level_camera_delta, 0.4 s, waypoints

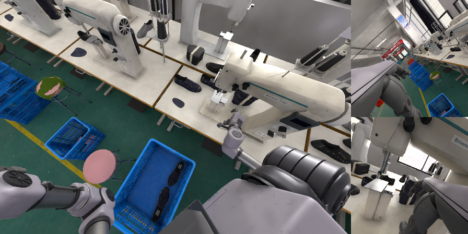R 343 698 272, 3 90 44, 64 -35 68, 40, tips 15 9 116, 24 83 118, 5 44 74, -11 40 66, -27 38 59. L -495 350 5, -42 88 21, 73 46 -51, 96, tips 15 12 123, 26 -105 124, 5 -106 125, -16 -106 122, -40 -102 103. Base. Head -35 69. Camera 925, 0 93 36, 100 0 0

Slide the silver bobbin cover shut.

R493491483500500500501t500500500i500500500m500500500r500500500l500500500 L500500500 B500500500
